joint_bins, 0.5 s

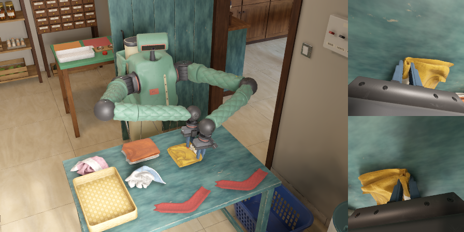R joints 108 34 -107 117 -85 85 -95, 666 -66 19, 7 -14 -99, 7 99 -13, 16. L joints 97 22 -96 92 102 -80 -116, 789 -73 18, -7 -14 -99, -7 -99 14, 16. Torso joints 447. Base. Camera 2074 -952 1282, -74 41 -54, 49 87 -1

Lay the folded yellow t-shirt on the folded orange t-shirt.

128 130 128 129 128 129 127 18 127 127 129 127 128 129 130 19 128 128 128 128
